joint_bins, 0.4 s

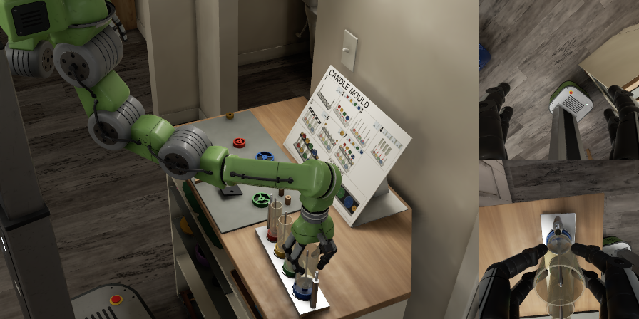R joints 54 16 47 36 137 124 -82, 388 -615 122, -1 1 -100, -97 26 1, 30, tips 19 -22 146, 18 24 146, -18 25 146, -18 -24 146. L joints 45 -20 91 48 105 165 -172, 363 478 249, 0 0 -100, 61 -79 0, 126, tips 18 74 147, 18 -74 147, -18 -74 147, -18 74 147. Torso joints 843. Base. Camera -302 -1359 1200, 44 66 -61, 83 -55 0

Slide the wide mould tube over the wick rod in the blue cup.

128 128 126 128 129 126 129 30 128 128 128 128 128 128 128 128 128 128 128 128 128 128 128 128 128 128 128 255 128 128 128 128 128 128 128 128 128 128 128 128 128 128 128 128
